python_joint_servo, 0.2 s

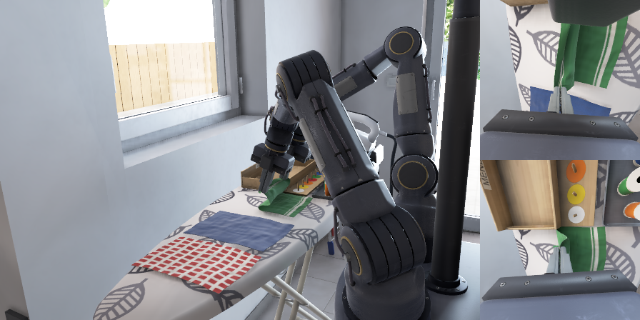R joints 2 10 -1 112 -28 40 -78, 461 -277 999, 33 0 -94, -94 0 -33, 2. L joints -46 49 4 80 -37 58 -23, 465 -141 999, 33 0 -95, -95 1 -33, 2. Torso joints 511. Base. Camera -66 877 1399, 49 -83 -26, -86 -50 -5
right.servo_j([0.041, 0.182, -0.018, 1.951, -0.490, 0.694, -1.359])
right.gripper.move(0.002)
left.servo_j([-0.803, 0.859, 0.070, 1.399, -0.639, 1.018, -0.409])
left.gripper.move(0.002)
torso.move(0.511)
base.move(0.000, 0.000, 0.000)

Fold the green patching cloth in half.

right.servo_j([0.065, 0.129, -0.028, 2.036, -0.496, 0.635, -1.392])
right.gripper.move(0.000)
left.servo_j([-0.865, 0.848, 0.051, 1.467, -0.654, 0.989, -0.300])
left.gripper.move(0.000)
